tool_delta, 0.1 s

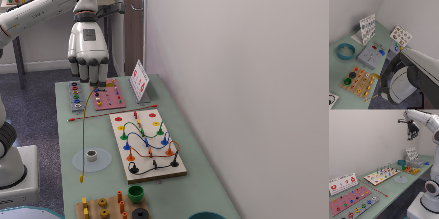R -174 563 1003, 0 100 -1, 23 0 -97, 0, tips 25 57 155, 27 74 157, 9 64 89, -14 61 79, -31 59 72. Base. Camera 1002, 2 53 85, 100 -4 0

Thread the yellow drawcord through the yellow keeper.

R500500500t500510495i501491495m500500500r500500500l501499500 B500500500
